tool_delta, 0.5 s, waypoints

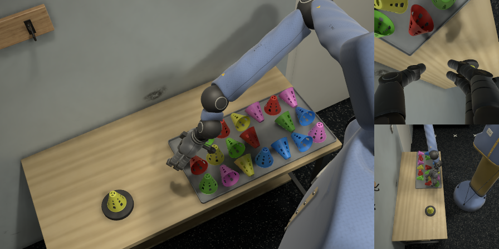R -145 1405 905, -48 86 18, -36 0 -93, 50, tips 0 -37 177, 15 35 178, -15 36 178. Base. Camera 1570, -6 80 59, 100 8 0

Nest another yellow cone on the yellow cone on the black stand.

R608376478500498498499t500500500i500500500m500500500 B500500500
